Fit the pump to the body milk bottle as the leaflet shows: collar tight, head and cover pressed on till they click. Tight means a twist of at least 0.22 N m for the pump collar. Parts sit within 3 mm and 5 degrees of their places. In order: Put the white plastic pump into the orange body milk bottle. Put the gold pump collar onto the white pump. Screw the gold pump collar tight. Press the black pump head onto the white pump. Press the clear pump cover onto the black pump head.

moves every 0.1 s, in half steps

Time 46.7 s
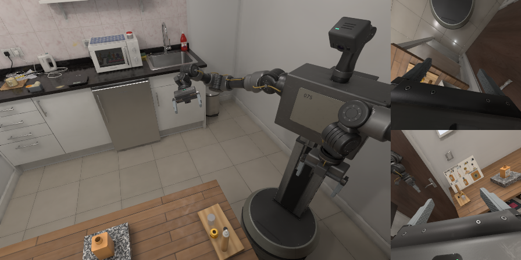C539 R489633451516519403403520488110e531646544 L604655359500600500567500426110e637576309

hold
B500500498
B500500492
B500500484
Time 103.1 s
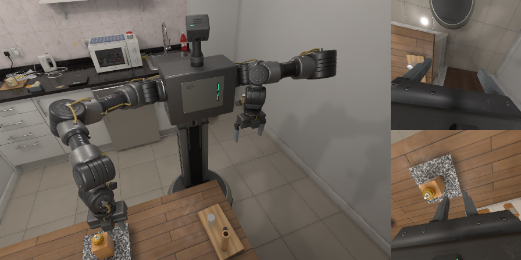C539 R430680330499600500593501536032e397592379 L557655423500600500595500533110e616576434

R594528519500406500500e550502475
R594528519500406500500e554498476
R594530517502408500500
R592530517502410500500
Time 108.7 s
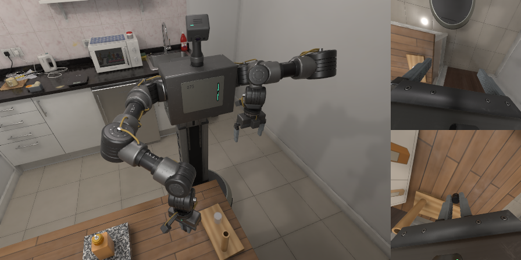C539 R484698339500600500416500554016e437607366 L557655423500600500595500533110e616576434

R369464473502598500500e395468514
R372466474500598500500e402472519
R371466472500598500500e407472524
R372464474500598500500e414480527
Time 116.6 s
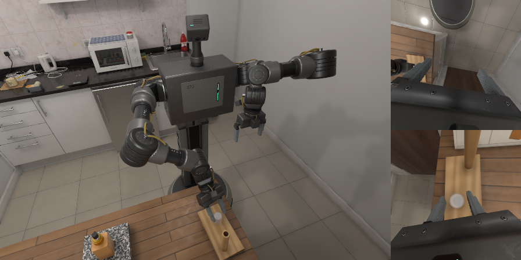C539 R521712358533582454419500441049e453614367 L557655423500600500595500533110e616576434

R500534500e494538501
R500528500e487538499
R498522500498500500476e488536501
R498514500
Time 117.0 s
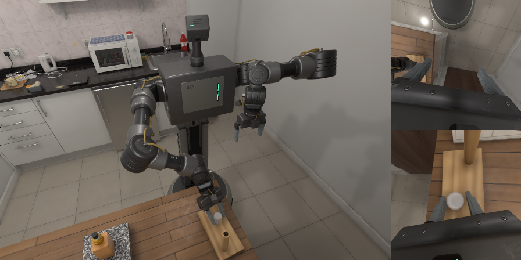C539 R521717358533582453419499441038e451621367 L557655423500600500595500533110e616576434

R500506502
hold
hold
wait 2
R502478500
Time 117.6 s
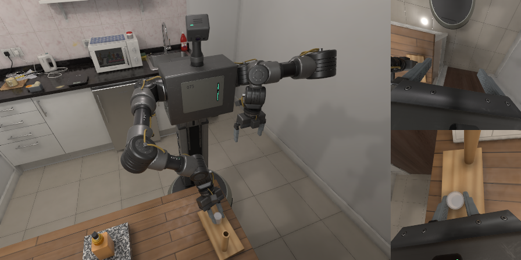C539 R521718358533582453419499441035e451622367 L557655423500600500595500533110e616576434

R498450500
R487418495502502500500
R465404491502508500500
R430416478500516500500e447428499
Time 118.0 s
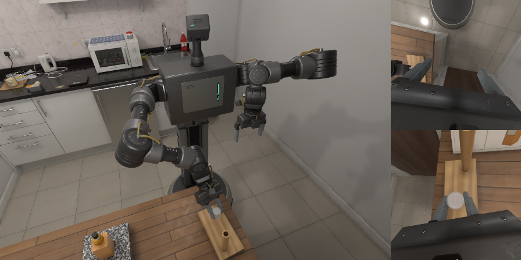C539 R518704357533582453418500443035e447612366 L557656423500600500595500533110e616576434

R399442468500522500500e425444502
R379460462500526500500e409458505
R373464462500528500500e402464511
R373466462500528500500e399468518
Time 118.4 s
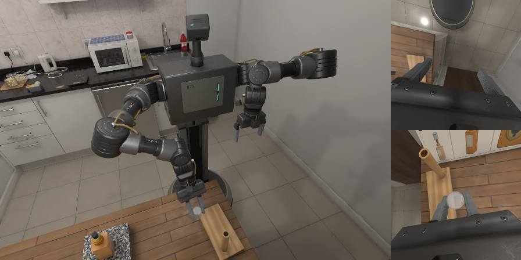C539 R496693350525582448410500457035e430602367 L557655423500600500595500533110e616576434

R376466463500528500500
R377464463500528502500
R376464463500528502500
R376466463500528500500e403482541
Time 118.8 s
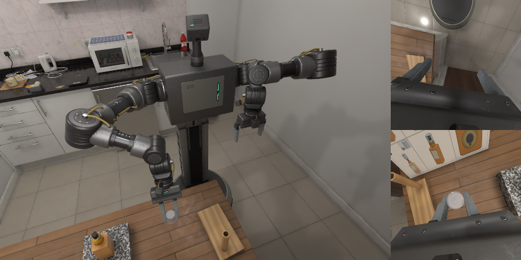C539 R471686342514582444403500476035e408597373 L557655423500600500595500533110e616576434

R378466465500528500500e398494549
R378464465500528500500e403508552
R376466465500528502500e409508554
R376466463498528502500e422504554
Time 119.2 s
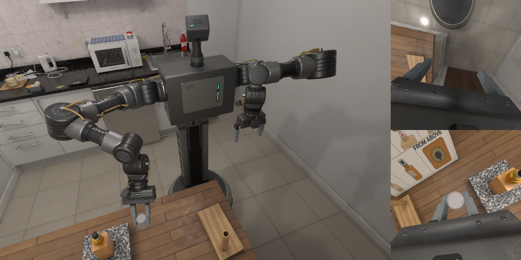C539 R445679335503582443400501495035e388597384 L557655423500600500595500533110e616576434

R376464463498526502500e430502554
R378466467500526500500e436502555
R383466468500526500500
R396472471500524500500
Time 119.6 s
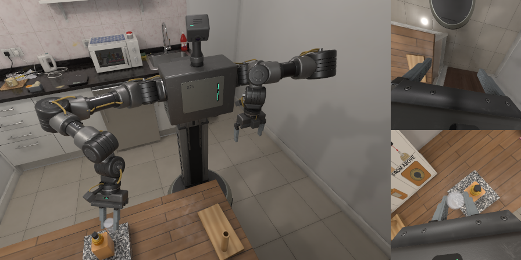C539 R421672328493582443401501513035e374598395 L557656423500600500595500533110e616576434

R413480476500520502500
R446500485498514502500
R476516493
R493518497
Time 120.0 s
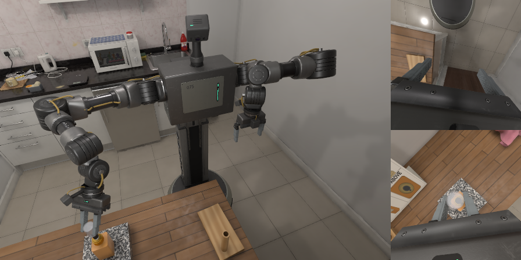C539 R408672325486582444403500523035e370600398 L557655423500600500595500533110e616576434

hold
hold
hold
R502498502
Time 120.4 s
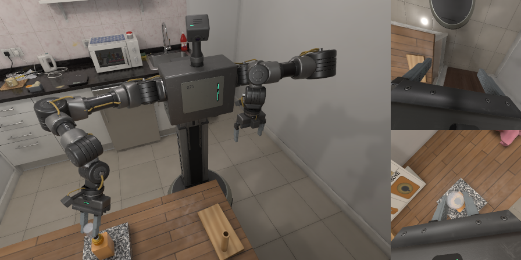C539 R408673324486582444403500523035e370601398 L557655423500600500595500533110e616576434

hold
hold
R500500500
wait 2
R500504500
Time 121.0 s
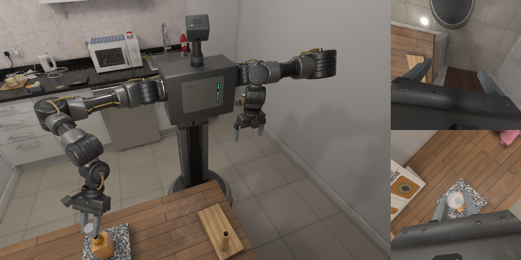C539 R408673324486582444403500523035e370601398 L557655423500600500595500533110e616576434

R500508500
R498516502
R498522502
R500528500
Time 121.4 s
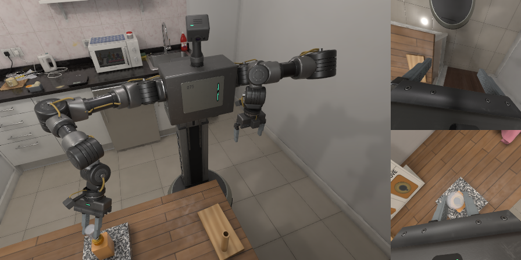C539 R408676325486582444403500523035e370602398 L557655423500600500595500533110e616576434

R500530500
R500526500
R500522502
R500514502
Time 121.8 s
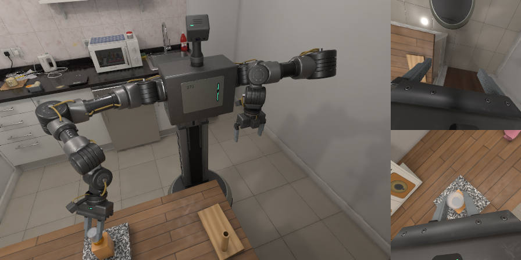C539 R408682324486582444403500523035e370604397 L557655423500600500595500533110e616576434

R500510500
R500508500
R502508500
Re498512500
